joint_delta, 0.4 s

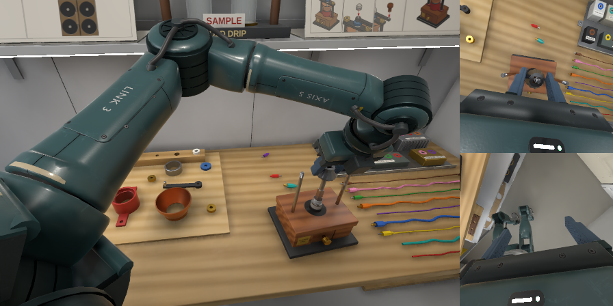R joints -3 117 35 124 -51 98 -134, 290 -298 1080, 0 0 -100, 0 -100 0, 110. L joints 110 16 -105 91 -96 92 116, 521 86 957, 34 31 -89, 68 -73 0, 39. Torso joints 313. Base. Head 35 35. Camera 102 50 1258, 67 46 -58, 57 -82 0

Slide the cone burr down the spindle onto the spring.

L464496479509467473525461 B500500500 E500500
